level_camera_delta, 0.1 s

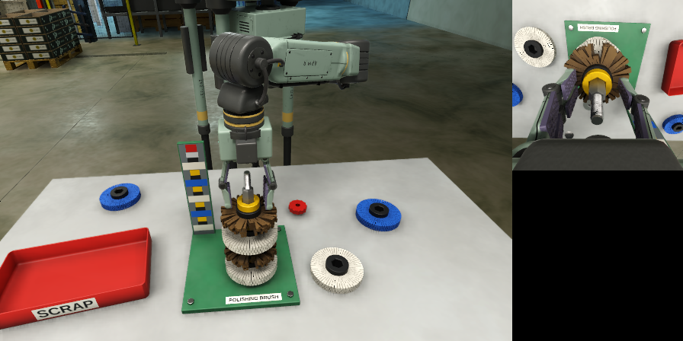R -24 356 464, 0 100 0, -100 0 -9, 60. Base. Camera 563, -1 54 84, 100 3 0

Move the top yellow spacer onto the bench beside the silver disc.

R500500500500500500460 B500500500
